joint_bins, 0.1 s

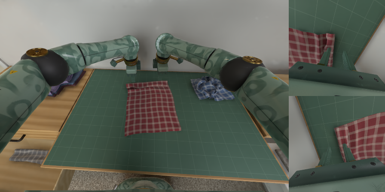R joints 94 8 -89 50 106 -93 -22, 669 -88 857, 16 1 -99, -99 -5 -16, 38. L joints 98 7 -100 53 112 -87 -14, 656 65 855, 17 0 -99, 99 4 17, 38. Torso joints 253. Base. Head 0 52. Camera 178 0 1281, 62 0 -78, 0 -100 0

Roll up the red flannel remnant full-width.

128 125 130 119 138 117 124 88 126 122 131 115 139 116 126 88 128 128 128 128 128 128
